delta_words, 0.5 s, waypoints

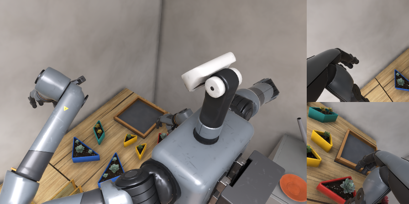R 120 1024 809, 1 100 0, -62 0 78, 73, tips 17 2 123, 28 92 125, 6 92 125, -13 41 67. L -307 647 588, 0 100 0, 73 -1 -68, 96, tips 17 13 122, 29 -106 123, 6 -107 125, -18 -107 121. Base. Camera 1117, 4 71 70, 100 -6 0

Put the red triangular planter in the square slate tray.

R left 3 down 46 near 1 close 4t500504500i500498500m500497500r500499500 L right 0 B500500500
